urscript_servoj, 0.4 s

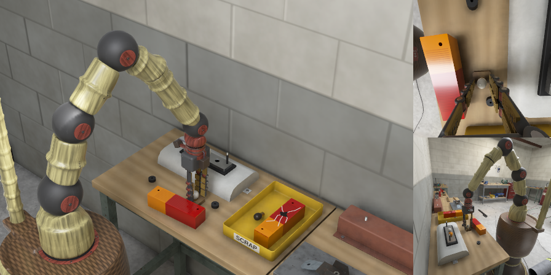R joints 7 18 14 117 0 31 76, 498 -57 43, -1 0 -100, 99 11 -1, 38. Torso joints 142. Camera -635 -1319 1460, 56 60 -57, 73 -68 0
servoj([0.1238, 0.3081, 0.2407, 2.0496, 0.0037, 0.5480, 1.3316])
rq_move(182)
set_torso([0.142])

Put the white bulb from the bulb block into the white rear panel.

servoj([0.1232, 0.3122, 0.2449, 2.0498, 0.0032, 0.5388, 1.3330])
rq_move(221)
